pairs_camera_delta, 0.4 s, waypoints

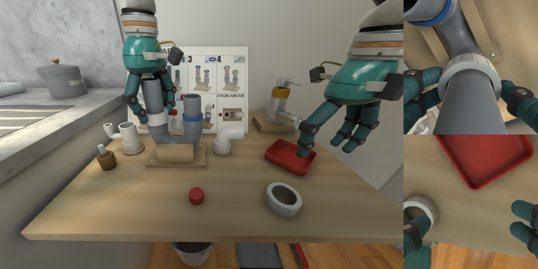R 232 22 270, 0 86 51, 97 -13 22, 77, tips 0 -48 145, 12 47 147, -12 47 146. L -111 -53 336, -1 87 50, -48 43 -76, 50, tips 0 34 145, 12 -33 146, -12 -33 146. Base. Head 1 31. Camera 256, 0 -86 -51

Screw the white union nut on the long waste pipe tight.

R: position x=+0 y=+0 z=+0 grip=+1 thumb thumb_x=+0 thumb_y=+0 thumb_z=+0 index index_x=+0 index_y=+0 index_z=+0 middle middle_x=+0 middle_y=+0 middle_z=+0 | L: position x=+0 y=+0 z=+0 rotation rx=-0.1 ry=-0.2 rz=-0.1 grip=+13 thumb thumb_x=+0 thumb_y=+6 thumb_z=+0 index index_x=+0 index_y=-7 index_z=+0 middle middle_x=+0 middle_y=-7 middle_z=+0 | base forward=+0 left=+0 turn_left=+0.0 | head pan=-0.1 tilt=+0.0
